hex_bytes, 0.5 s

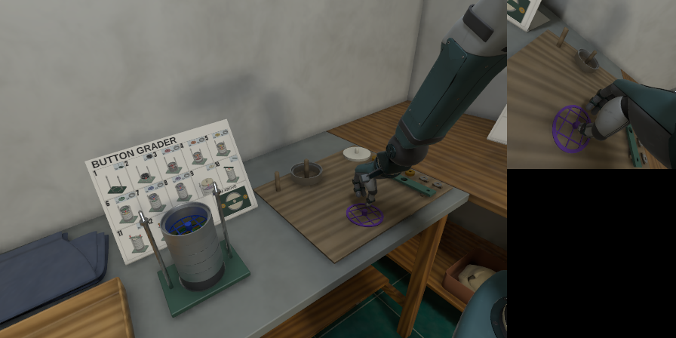R 254 511 638, 0 100 0, -16 0 99, 29, tips 15 25 124, 21 69 125, 4 69 125. Base. Camera 586, -6 51 86, 99 11 0

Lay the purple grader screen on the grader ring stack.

7F780387380480C7FCB0A800800800800800800800800800800800800
